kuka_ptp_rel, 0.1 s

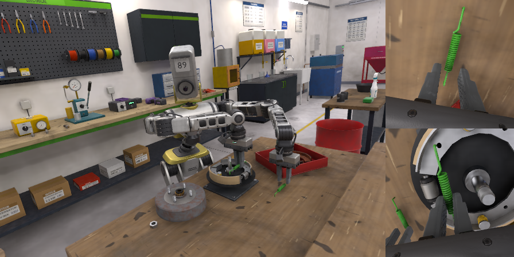R joints 101 8 -93 78 -81 90 -38, 464 24 114, 3 1 -100, -95 -32 -3, 11. L joints 96 23 -104 61 101 -82 -35, 572 169 41, 0 0 -100, -95 -33 0, 26. Torso joints 305. Base. Camera 1226 -518 567, -88 39 -28, 43 90 -10

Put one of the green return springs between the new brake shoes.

R: PTP_REL {A1 -0.42, A2 -0.01, A3 -0.26, A4 0.14, A5 -0.35, A6 -0.41, A7 0.11}
R: GRIP(5.6)
